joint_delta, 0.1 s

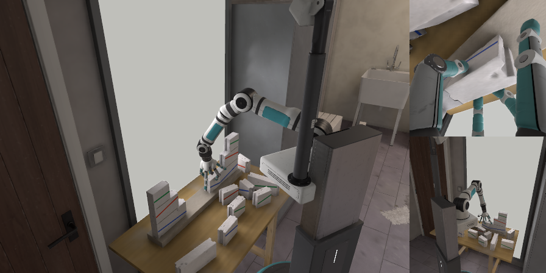R joints -32 67 80 -23 38 28, 586 258 122, 8 -23 -97, 93 38 -1, 52, tips 0 -37 146, 95 -31 143, 17 25 144, -19 28 146, -95 -31 143. Torso joints 836. Base. Camera -742 904 1141, 81 -37 -45, -43 -90 -3

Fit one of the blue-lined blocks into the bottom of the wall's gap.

R490469524505508505523t500490501i508497494m509511502r492508500l492497494 B500500500
